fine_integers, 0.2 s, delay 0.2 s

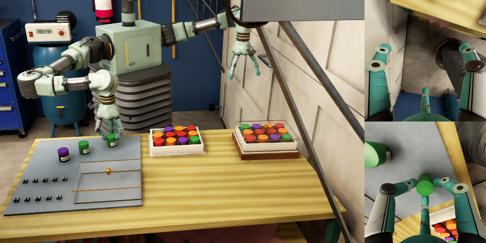R 365 -320 59, 0 0 -100, 7 100 0, 39, tips 0 -27 147, 24 14 147, -24 14 147. L 490 306 235, 0 0 -100, 22 -98 0, 142, tips 0 82 147, 71 -41 147, -71 -41 147. Base. Camera 1550 -906 769, -69 56 -45, 63 78 0
36492,-32015,5914,-1112,-31373,49,3879,0,-2660,14696,2376,1381,14683,-2440,1394,14672,48963,30618,23469,31224,3410,-45,14210,0,8201,14657,7111,-4102,14653,-7108,-4106,14653,0,0,0

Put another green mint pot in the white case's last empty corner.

36494,-32009,5808,-1123,-31384,50,1914,0,-1263,14205,851,502,14005,-928,537,13996,48940,30623,23479,31208,3408,-50,14210,0,8202,14656,7110,-4102,14653,-7108,-4106,14653,-19,8,1
